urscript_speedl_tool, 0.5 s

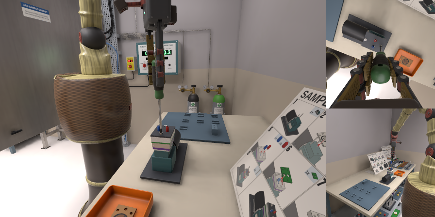R -14 39 428, 0 100 0, 22 0 -98, 30. Camera 336, -1 28 96, 100 3 0

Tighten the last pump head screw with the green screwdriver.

speedl(in_tool([0.004, -0.003, 0.000, 0.00, 0.00, 2.17]), a=5)
rq_move(255)
